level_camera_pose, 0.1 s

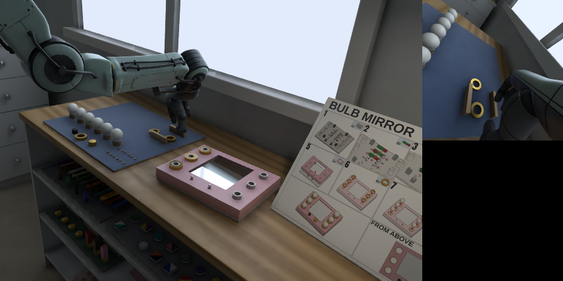R -67 444 1017, 10 99 5, -35 -1 94, 27, tips 22 25 129, 22 89 130, 8 53 90, -13 48 80. Base. Camera 498, 4 43 90, 100 -9 0
R483611504510599505465499594027t500500500i500500500m500500500r500500500 B500500500

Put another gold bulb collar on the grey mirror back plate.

R483611505510599507462498593027t500499500
